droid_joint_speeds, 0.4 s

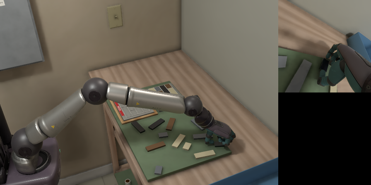R joints 5 57 -13 47 14 40 -4, 798 -117 22, 0 0 -100, 98 -20 0, 25, tips 16 19 106, 16 75 107, 6 43 74, -10 40 66, -21 39 60. Torso joints 560. Base. Camera 344 -1052 969, 13 82 -56, 98 -20 -7

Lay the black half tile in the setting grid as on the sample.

[0.00, 0.00, 0.00, 0.00, 0.00, 0.00, 0.00, 0.81, 0.000, 0.012, 0.001, 0.000, -0.013, -0.001, 0.000, 0.000, 0.000, 0.000, 0.000, 0.000, 0.000, 0.000, 0.000, 0.000, 0.000, 0.000, 0.000]
